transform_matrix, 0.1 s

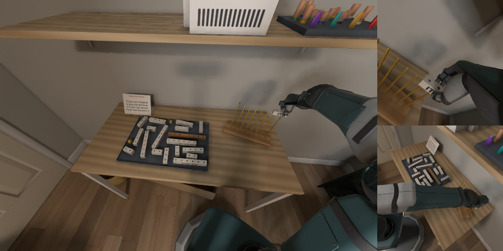R 666 100 1007, 16 -4 -99, 96 22 15, 20, tips 15 30 124, 24 64 125, 6 65 125. Base. Head 35 49. Camera 4 218 1437, 54 38 -75, 58 -81 0
matrix: -0.214 0.963 0.163 0.666 0.974 0.223 -0.039 0.100 -0.074 0.151 -0.986 1.007; gripper: 0.020; thumb: 0.015 0.030 0.124; index: 0.024 0.064 0.125; middle: 0.006 0.065 0.125
base: 0.000 0.000 0.000
head: 0.619 0.848

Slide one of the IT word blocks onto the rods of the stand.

matrix: -0.216 0.963 0.162 0.666 0.974 0.224 -0.037 0.100 -0.072 0.150 -0.986 1.004; gripper: 0.005; thumb: 0.015 0.038 0.122; index: 0.023 0.061 0.124; middle: 0.006 0.061 0.124
base: 0.000 0.000 0.001
